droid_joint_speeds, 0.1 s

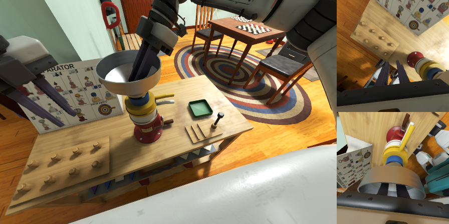R joints 107 29 -92 83 -46 76 -55, 459 3 300, -19 57 -80, -95 -31 0, 21. L joints 123 48 -99 113 -64 96 -67, 384 200 281, 0 0 -100, 75 -66 0, 26. Torso joints 268. Base. Head -15 52. Camera 143 -20 520, 60 -16 -78, -26 -96 0

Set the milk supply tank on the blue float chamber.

[-0.05, 0.03, -0.02, 0.05, -0.04, -0.05, -0.02, 0.99, 0.00, 0.00, 0.00, -0.01, 0.00, 0.00, 0.00, 0.80, -0.001, 0.000, 0.000, 0.00, 0.00, 0.00]
